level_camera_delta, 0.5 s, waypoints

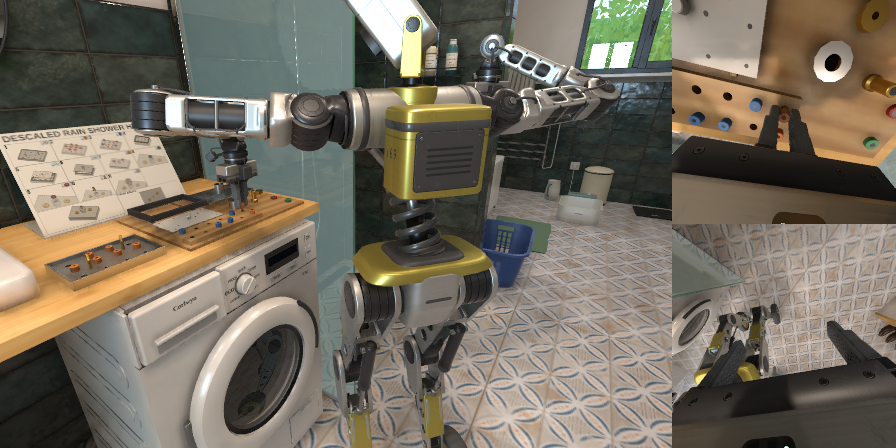R 428 127 1073, 0 100 0, 97 0 25, 110. L -288 323 996, 0 100 0, 56 0 83, 14. Base. Camera 1257, -1 37 93, 100 2 0

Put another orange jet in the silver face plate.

R500500500 L451453428500500500486 B500500500
